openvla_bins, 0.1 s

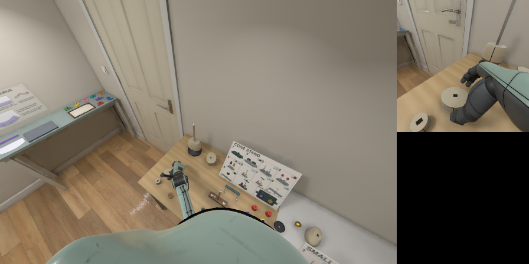R -193 291 998, -47 48 74, 28 -71 65, 83, tips 19 5 149, 31 107 150, 8 107 150, -14 48 80. Base. Head 28 48. Camera 991, 0 -67 -74

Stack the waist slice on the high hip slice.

124 132 134 128 128 128 184 128 128 128 128 128 128 128 128 128 128 128 128 128 128 128 128 128
